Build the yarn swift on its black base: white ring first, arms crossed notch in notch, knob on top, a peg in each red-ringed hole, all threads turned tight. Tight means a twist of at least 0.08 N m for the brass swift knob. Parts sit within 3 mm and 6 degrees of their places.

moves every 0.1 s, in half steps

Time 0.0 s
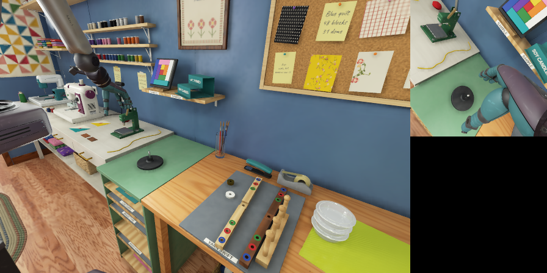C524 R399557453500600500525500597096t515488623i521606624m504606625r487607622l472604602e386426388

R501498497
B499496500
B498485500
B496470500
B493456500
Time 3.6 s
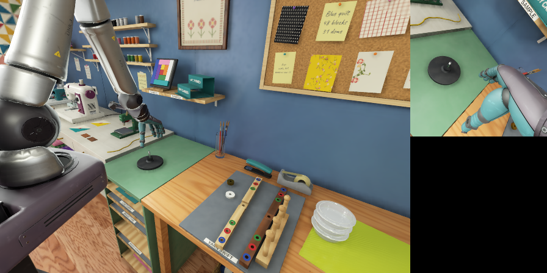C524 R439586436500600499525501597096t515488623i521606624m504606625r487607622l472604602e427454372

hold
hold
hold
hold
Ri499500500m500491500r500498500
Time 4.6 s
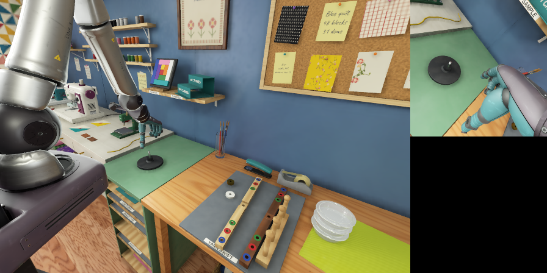C524 R439587436500600500525500597072t515488623i515605624m506544578r489540574l479538575e426456371

Rl500499478
Rr501500498l500500495
Rr501500498l500500498
Rt500502501i500496501r500501496l500500496
R516506492500502500500t500512502i500483499
R540514482500506500500t500512501i500483497
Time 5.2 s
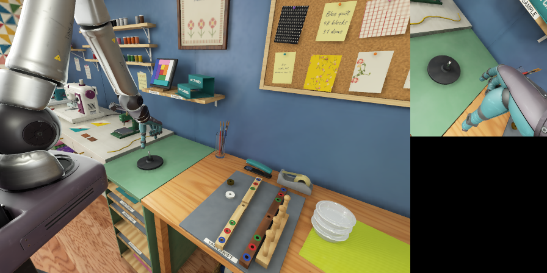C524 R440587436500600499526501597059t515494624i515592624m506544575r490540567l478539560e427456371

R575526473500512500500t500512500i500486490
R604536463500518500500t500507500i501489484
R625546456500522500500i500496492
R635550451502524499500t500501497i501497494
R641552449502524499500t500506492i500499497
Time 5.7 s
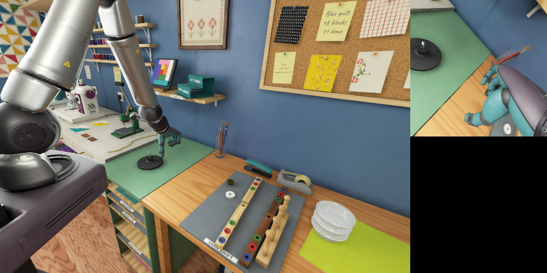C524 R463596428500600500539500592042t515505624i516579609m506544575r490540566l478539559e442461372

R641552449502524499500t500511483
R641552449500524500500t501512492i500497500m500500499r500500499
R641552449500524500500t499496502i500501500r500500499
R641552449500524500500t500499499i500501500r500499500
R641552449499524498500t499501497i500498499r501500500
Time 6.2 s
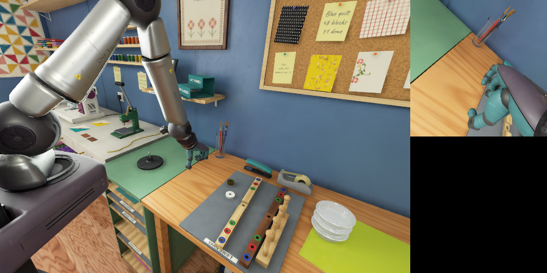C524 R493607418499600500554501584033t516513614i516578608m506544574r490540566l478539559e462472367

R641554449499524498500t500511495i501491498m500500498r500501498l501501498
R639554449499526498500t500502494i500501500m500500501r500501500l501500500
R630554453502524499500m500500501r500500501
R614556458502520499500
R588556467501516497500l500500501
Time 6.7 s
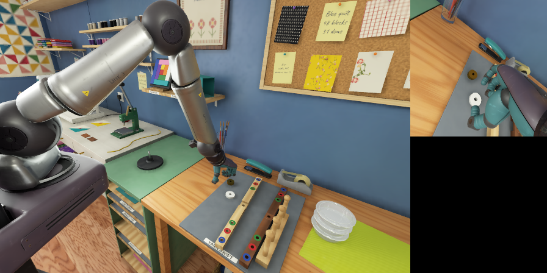C524 R521619408499600500567500574030t516516607i516578607m506544574r491540566l479539559e478486359

R560556478499510498500t500499500
R532544487499506498500
hold
R503508497
hold
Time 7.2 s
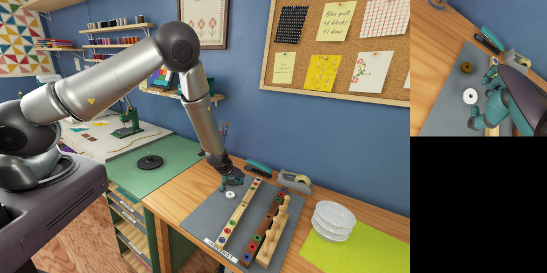C524 R527626406500600500570500571031t516515607i516579607m506544574r491540566l479539560e484495358

hold
R497498499
hold
hold
R495496497
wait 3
R505520503
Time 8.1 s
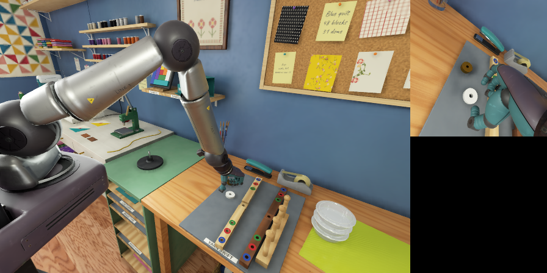C524 R527626406500600500570500571031t516515607i516579607m506544574r491540566l479539560e483494359

R513542506500502500500
R513558506
R507560502
R500550500
R497536499
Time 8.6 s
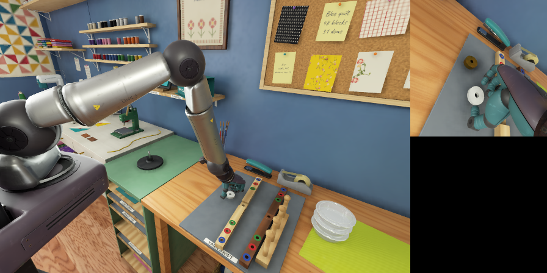C524 R529635407500600500571501571031t516515607i516579607m506544574r491540566l479539560e487504361

R497520499
hold
hold
R497500499
Rt501505499i501495500
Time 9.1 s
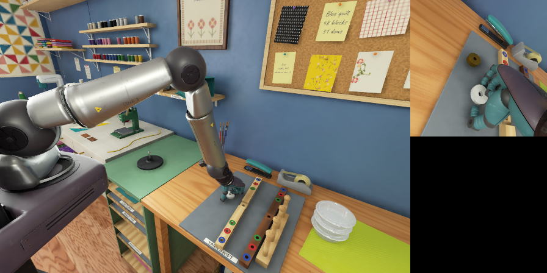C524 R529639407500600500571500571031t516516607i516578607m506544574r491540566l479539560e487506362

hold
Ri500495500
Rt500503500i500495500
Rt500503500i500495500
Ri500495500
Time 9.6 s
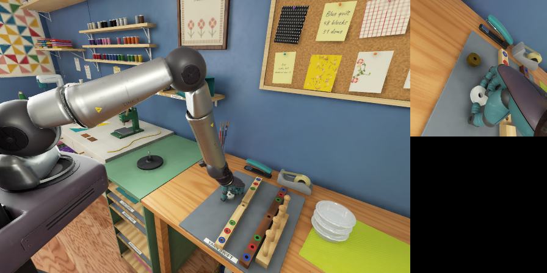C524 R529639407500600500571500571021t517521606i517571607m506544574r491540566l479539560e487506362

Rt500499500i500499500
Rt500501499i500498499m500500498r500500498l500500498
Rt500505499i501496498m500500497r500500497
Rm500500497l501500497
R499494498t501506499i501494499m500500497r500500497
R499486498i501493499m500500497r499500497l501501497
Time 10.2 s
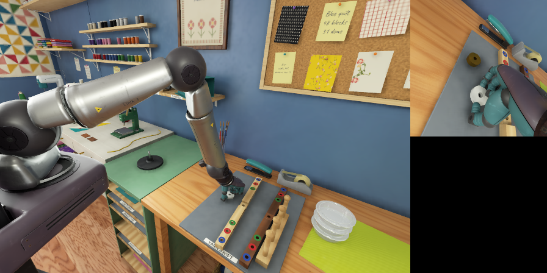C524 R529639407500600500571500571020t516522606i517570607m506544571r491540563l479539557e487506362

R497474499m500500497
R497462499t500506498m500500497r500500497l500500498
R498452501m500500497l500500498
R498446501m500500497r500501497l500500498
R498452501
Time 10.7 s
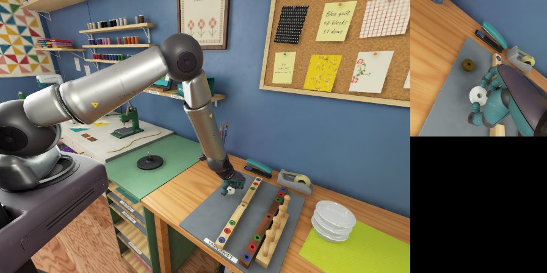C524 R529631407500600500571500571020t517522607i517570608m506544565r490541558l479540553e485500361

R497468499m500501498r500501498l500501498
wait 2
Ri501493497m500500499r499501499l500501499
hold
R500500500
R500518500
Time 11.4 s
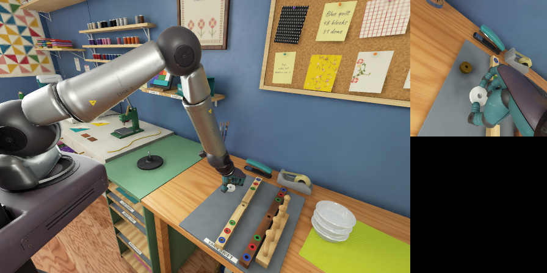C524 R529628407500600500571500571020t517522607i517570608m506545563r490542556l478541551e484497359

R500536500
R499546498
R499546498
R497536499
R497526499t500504498i501495498r500501500
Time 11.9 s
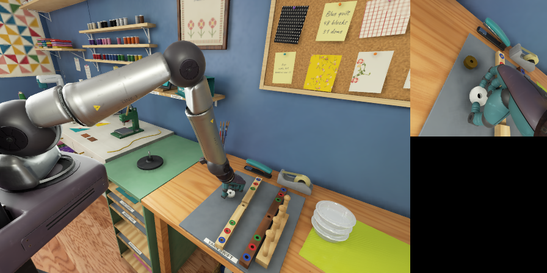C524 R529636407500600500571500571020t517522607i517570608m506545563r490542556l478541551e487504361

R498514501t500501499i500498499
Rt500499500i500501500r500499500
Rt500496501i500503500r500499500
Rt498494501i499505500
Rt499492502i499508500m500499505r500499504l501498502
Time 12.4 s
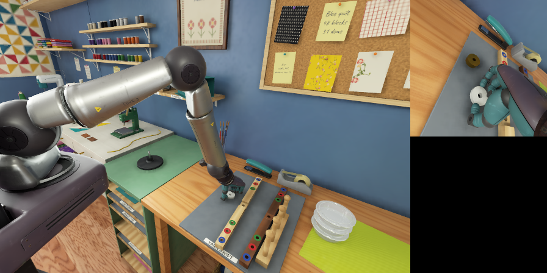C524 R529638408500600500571500571025t517519607i517573608m506545563r490542556l478541550e487506362

R497498497t499496500i499505499m500498507l500498505
Rm500499507r500499507l500499504
Rt500501499m500500506l500499506
R497502499r500500504
R497506499r500500502l501500503
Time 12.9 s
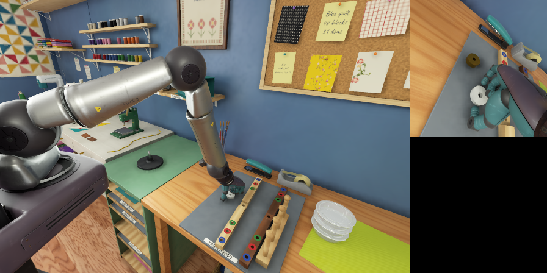C524 R529638407500600500571500571030t516515607i516578607m506543573r490540564l478539558e487506362

Rm500500501r500500502
hold
Rt501505499i501495500l500500501
hold
Rt501505500i501495501
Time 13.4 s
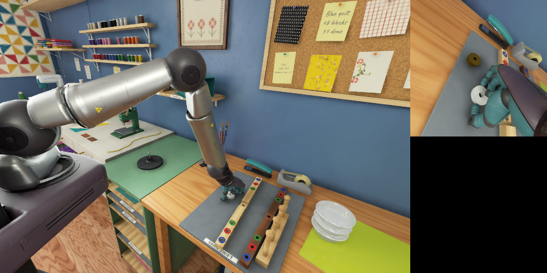C524 R529639407500600500571500571024t517520606i517574607m506543574r490540566l479539560e487506362

Rt500504500i500496501
Ri500496501
Ri500495500
Rt500498500i500499500
Rt500501499i500497499m500500499r500500498l500500498
Rt501504498i501496498m500500497r500500497l501500497
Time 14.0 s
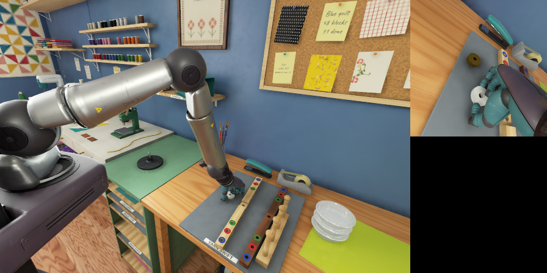C524 R529639407500600500571500571020t516521606i517570607m506543573r490540565l478539559e487506362

Rr500500497
R499494498t500506499i501494499m500500497r500500497l501501497
R497486499m500500497r500500497
R497474499m500500497r500500497l500500498
R497462499i501493498m500500497r500500497l500500498
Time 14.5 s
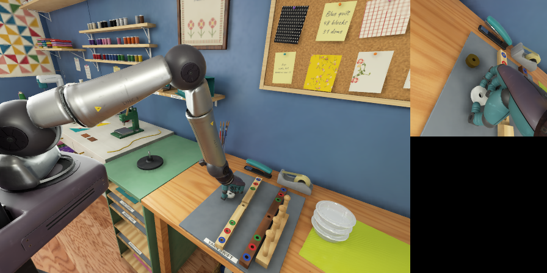C524 R529638407500600500571500571019t517523606i517570607m506543568r490540561l479540555e487505362

R500452500m500500497l500500498
R500444500m500500497r500501497l500501498
R498452501
R497468499m500501498l500501498
hold
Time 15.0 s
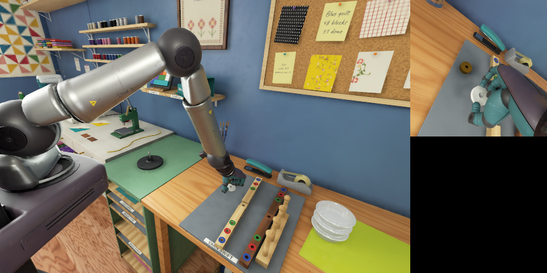C524 R529628407500600500571500571020t517523606i517570607m506544564r490541557l478541551e485497360

Rr500501499l500501499
Rm500501499
hold
R496498501r499502499
R478496511502496499500
R456492525502494499500
R428488543500490500500
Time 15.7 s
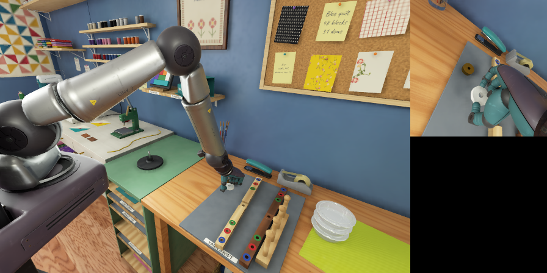C524 R527628409500600500569500572020t517523607i517570608m506545563r490543556l478542551e484496361

R409486556500488500500
R399486563500488500500
R394484563500488500500
R392484563500486500500
R394484563500486500500
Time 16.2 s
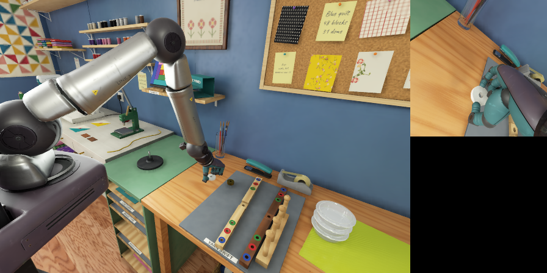C524 R506625422500600500563500578020t517523607i517570608m506545563r490543556l478542551e473490376

R395486564500486500500
R395484564500486500500
R393486565500486500500
R393484565500488500500
R392484563500488500500
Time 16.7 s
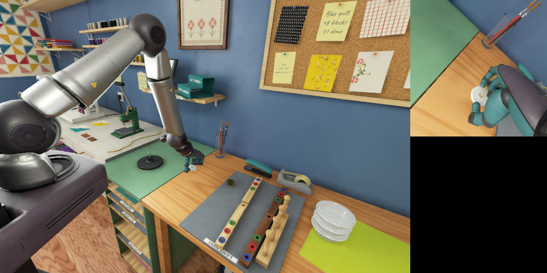C524 R484622436500600500555500584020t517523607i517570608m506545563r490543556l478542551e458486390

R392484563500488500500
R394486563500486500500
R395484564500486500500
R395486564501486502500
R395484564501486502500
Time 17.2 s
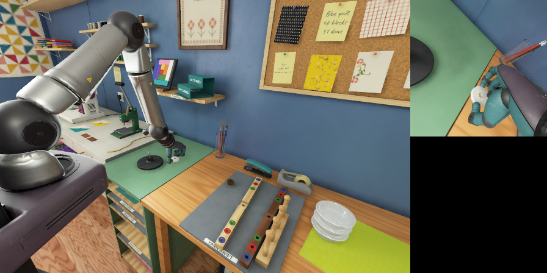C524 R462619449500600500546500589020t517523607i517570608m506545563r490543556l478542551e441483400

R395484564500486500500
R395484564500486500500
R394486563500488500500
R396486562500488500500
R400488561500488500500
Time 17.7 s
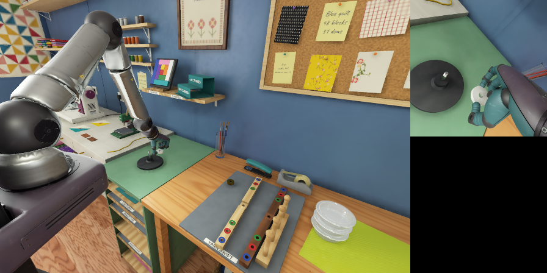C524 R440616463500600500538500593020t517523607i517570608m506545563r490543556l478542551e422483406

R405494557500488500500
R423504547501490502500
R442512534503492501500
R466512520
hold
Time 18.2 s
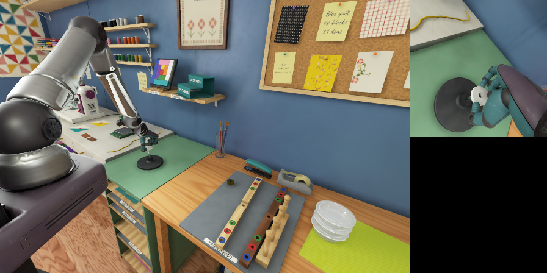C524 R424617473499600500531500595020t517523607i517570608m506545563r490543556l478542551e409486410

hold
R499500498500500500500
hold
hold
hold
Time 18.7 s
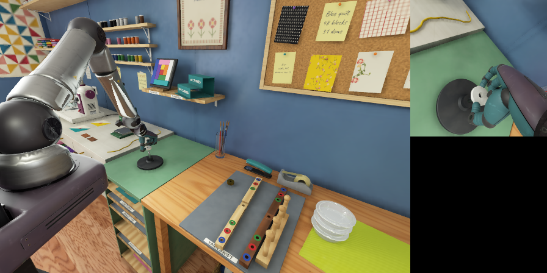C524 R423618473499600500531500595020t517523607i517570608m506545563r490543556l478542551e408486410

hold
R503498497
R505498496
R507498496
hold
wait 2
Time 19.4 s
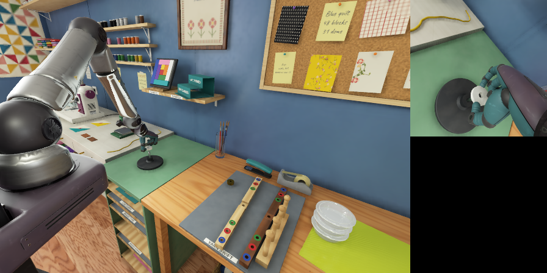C524 R424618473499600500531500595020t517523607i517570608m506545563r490543556l478542551e409486410

R501508497497500499500
R503516497496500499500
R503520497
R504520499
R504520499
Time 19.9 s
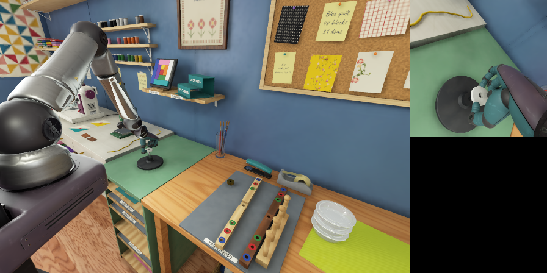C524 R425621473500600498531502595020t517523607i517570608m506545563r490543556l478542551e409488411

R502520499
R501520497
R499518498
hold
hold
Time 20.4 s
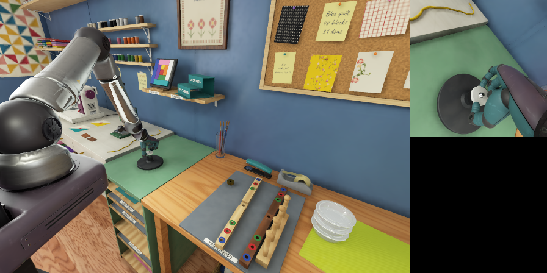C524 R425625473500600498531502595020t517523606i517570608m506545563r490543556l478542551e409492413

R501500497
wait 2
R501512497
R501526497
R501532497
R501526497t501504499i501495499
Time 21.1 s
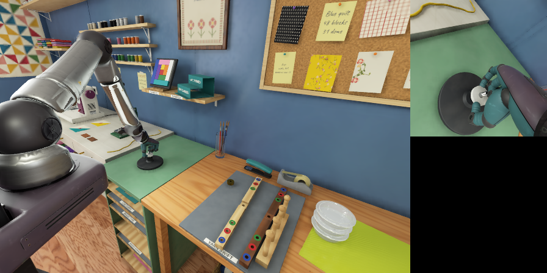C524 R425628473500600498531502595020t517523606i517570608m506545562r490543556l478542551e410495415

R499518496t500501500i500498500
Rt499499500i500501500
R497510497t498497500i499504500
Rt497495500i499505499
Rt499494500i499506499m500499505r500498504l500498504
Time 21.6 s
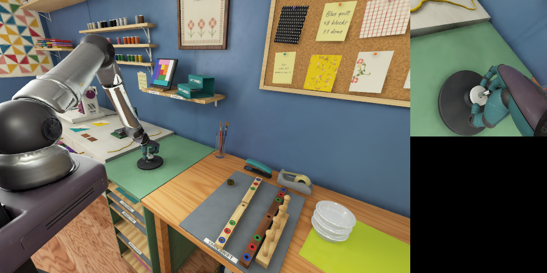C524 R425631473499600498531502595025t516519607i516574608m506545562r490543556l478542551e411496416

Rt500497500m501499506r500499503l500499503
Rm500499511r500498506l501498505
R497496499i500500501m500500508r500499504l501500503
R497476499m500500508r500500504l500500503
R496454499m500501509r500500502l500500502
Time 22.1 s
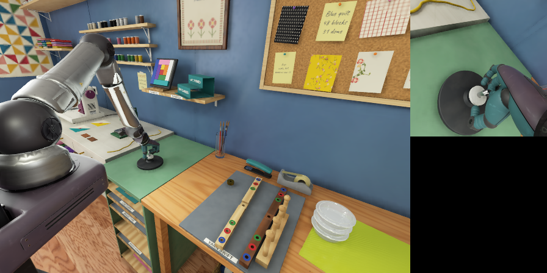C524 R425629473499600499531502595029t516516607i516578608m506543572r490541563l478540557e411495415

R498428501m500502509r500500502
R499414498r500500502l501500501
R501414497m500500499r500500502l501500501
R501424497m500499495r500499501
R501448497m500499495r500499501l500499501
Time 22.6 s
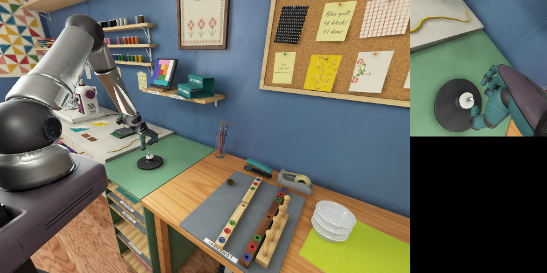C524 R424614473500600499531502595030t516516607i516577608m506544578r490541566l479540559e408483408

Rm500499497
hold
Rm500500499
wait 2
Rt500500501i500501502m500500501
Rt502496508i500507510m500501512
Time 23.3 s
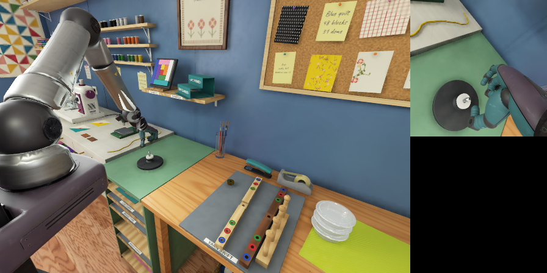C524 R425611473500600498531502595030t516516608i516578610m506543575r490540566l478539559e407481406

Rt503487515i502517516m499514534
Rt499478514i506523512m499544546
Rt498478507i505516505m501557534
Ri505506501m501544514
Rt499495500i503503500m501523501
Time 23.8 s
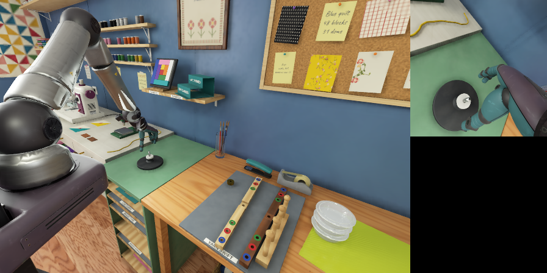C524 R425611473500600498531502595096t516490623i522603625m506598626r490540566l478539559e407481406

Rt499498500
hold
Rt500502500i500499500m500499500
R513498489500506500500t500515501i500488501m500488500
R534500474500514500500t500515501i500486501m500487500
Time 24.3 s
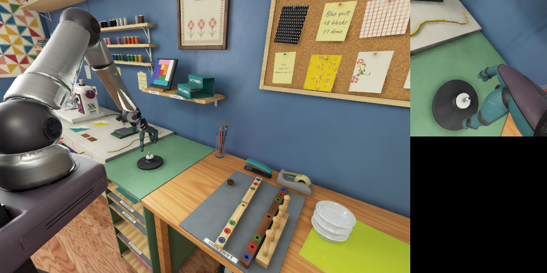C524 R425611472500600498533502594085t515498624i523597626m506598625r490540566l478539559e407481406

R559500451500528500500t500513500i500488500m500488500
R586502429500540500500t500512500i500489500m500488500
R606502414500550500500t500514500i500489500m500488500
R620502403502556499500t500508500i500488500m500488500
R627502399502558499500t500504500i500494500m500490500
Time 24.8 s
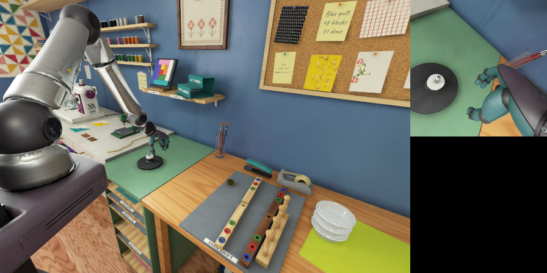C524 R442611459499600499557502582050t515515624i523580626m506581625r490540566l478539559e408479405

R628504396499558498500t500502500i500495500m500495500
R628504396499558498500t500503500i500497500m500497500
R627504394499560498500t500499500i500499500m500499500
R627504394500560500500t500504500i500497500m500497500r500500499l501500499
R627504394500560500500t500499500i500499500m501500500r501500500l501500500
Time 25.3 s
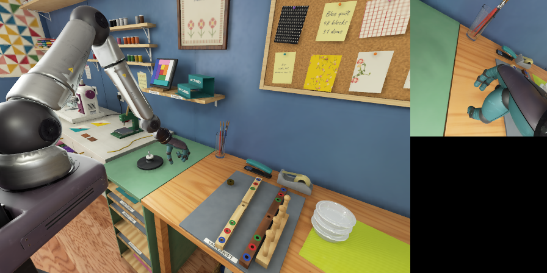C524 R472612435499600500589501547041t515518624i523574626m506574625r490540566l479539559e415480405

R628502396499560498500t500505500i500497500m500498500r500500499
R626502397499560498500t500501500i500501500m500501500r500500501
R626502397499560498500
R626504397499560498500m500501500
R626504397499558498500
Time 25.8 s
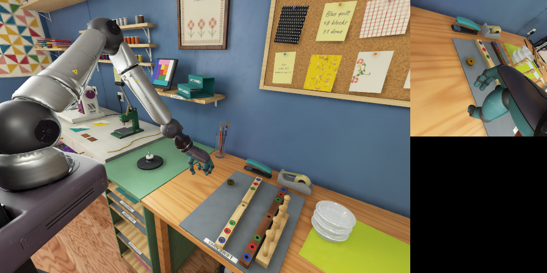C524 R499613414499600500600501504040t515520624i523575626m506575625r490540567l479539559e423486408

R626504397499558498500
R626502397499558498500
R626504397499560498500
R619508401499556498500
R609514409499552498500
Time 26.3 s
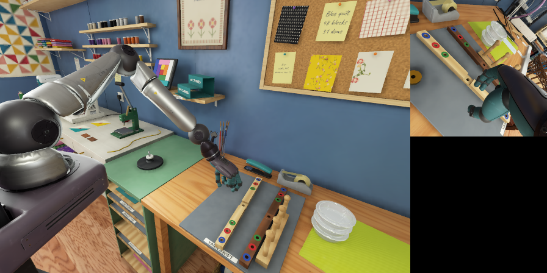C524 R525615393500600500593500463040t515520624i523575626m506575625r490540567l479539559e432503415

R587524427500542500500
R562536446500530500500
R535534467500518500500
R516522484
hold
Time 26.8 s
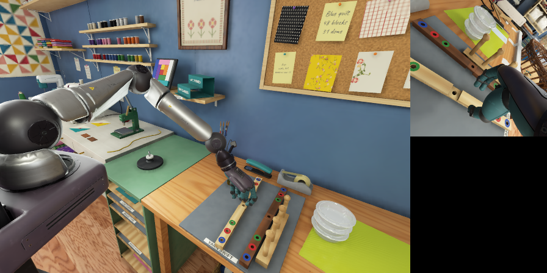C524 R536620384499600500585500447040t515520624i523575626m506575625r490540567l479539559e441519416

R499502498
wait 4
R497498499
R496498499
hold
hold
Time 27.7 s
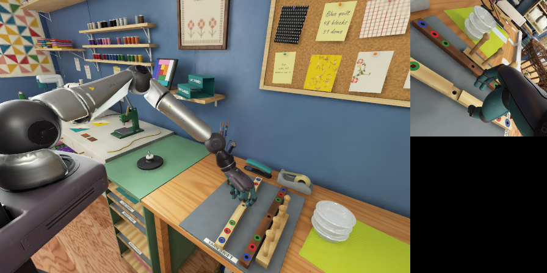C524 R536621384500600500585500447040t515520624i523575626m506575625r490540567l479539559e441519417

hold
R500502500
R503518501
R505536503499502498500
R505550503
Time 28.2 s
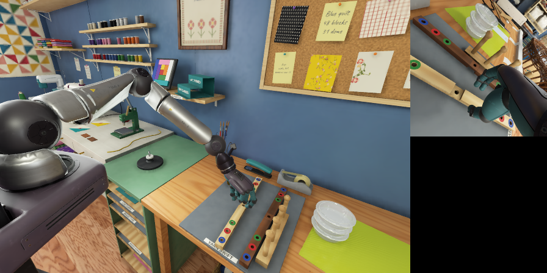C524 R536624385500600499584500446040t515520624i523575626m506575625r490540567l479539559e441521417

R503554501
R500550500502500499500
R499540498
R499524498
hold
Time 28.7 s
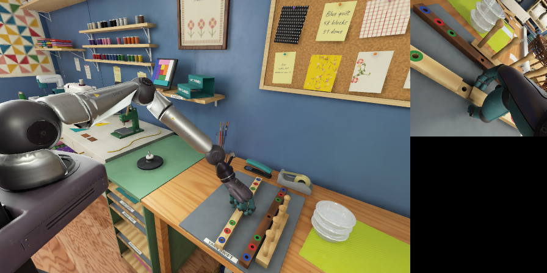C524 R536633385500600500584500446040t515520624i523575626m506575625r490540567l479539559e443529417

hold
Rt500505500i500494500m500495500
hold
Rt500505500i500494500m500495500
Rt500504500m500495500
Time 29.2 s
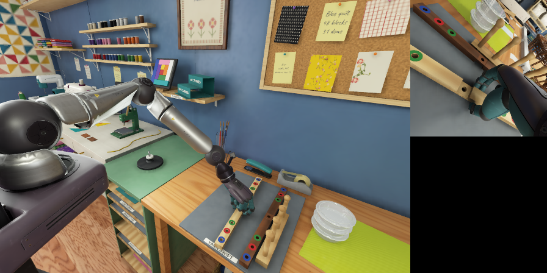C524 R536633385500600500584500446029t515525624i523569626m506569625r490540567l479539559e443529417

Rt500504500i500500499m500495500
Rt500504500i500501500m500495500
Rt500505499i500496500m500497499r500500499
Rt501518494i499489498m500491496r500500497l500501498
Rt503530488i498484495m499485493l500500497
Rt504533486i498483494m499484493r500500497l501500497
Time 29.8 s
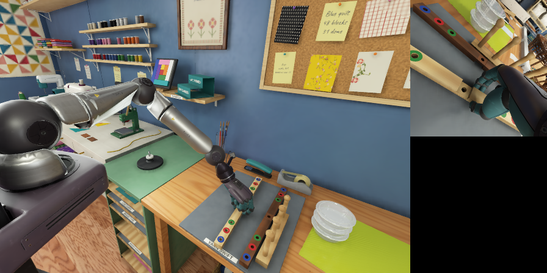C524 R536633385500600500584500446023t515529624i523566625m506566625r490540564l479539558e443529417

R499496498t504533486i498482494m499483492r500500497l501501497
R499488498r500500497l501501498
R499476498r500500497l500500498
R500462500r500500497l500500498
R500452500
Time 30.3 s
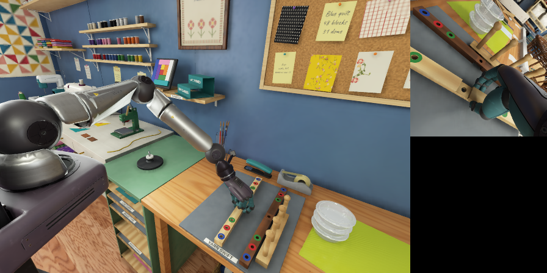C524 R536630385500600500584500446022t515529624i524566625m506566625r490540560l479540554e443527417

R499448498m499483493r500501498l500501498e484472503
R499450498e486474503
R497466499e490482501
R498480501r499501498l500501499
hold
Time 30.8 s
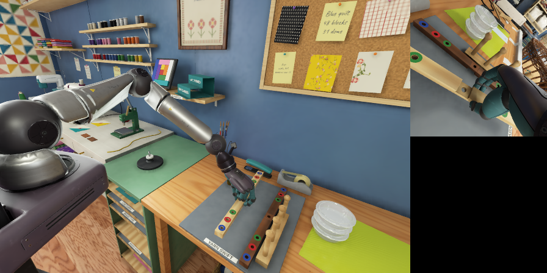C524 R536622385500600500584500446022t515529624i524566625m506566625r490541557l479541552e441521417

hold
Rr500502499
hold
R487498506
R467494521500496500500
